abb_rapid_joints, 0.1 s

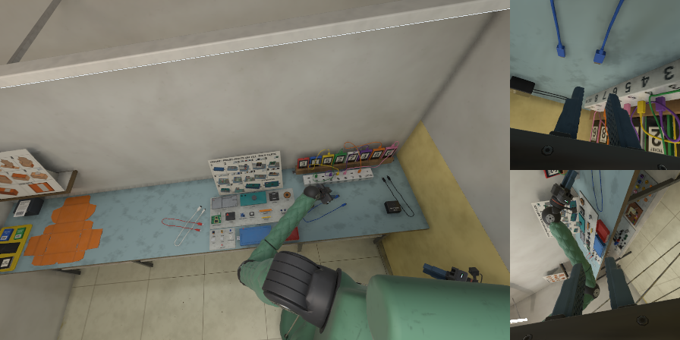R joints -26 9 20 135 83 -95 29, 381 -235 292, 19 88 -43, -21 -39 -90, 24. L joints -3 23 -13 106 42 -56 151, 670 203 96, 53 -47 -71, 67 75 0, 27. Torso joints 932. Base. Camera 3 229 1422, 42 30 -85, 41 -91 -11
T_ROB_R: MoveAbsJ [-26.0,9.2,20.2,135.2,82.7,-95.4,28.6], vmax, fine, tool0;
T_ROB_R: g_MoveTo 24.3;
T_ROB_L: MoveAbsJ [-3.1,22.7,-13.1,106.1,41.6,-56.1,151.3], vmax, fine, tool0;
T_ROB_L: g_MoveTo 26.9;
Set_torso [932.4];
Set_base [0.0,0.0,0.0];

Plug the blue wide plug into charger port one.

T_ROB_L: MoveAbsJ [-3.5,22.0,-13.5,103.1,41.8,-53.5,149.1], vmax, fine, tool0;
Set_base [0.0,-0.3,0.0];
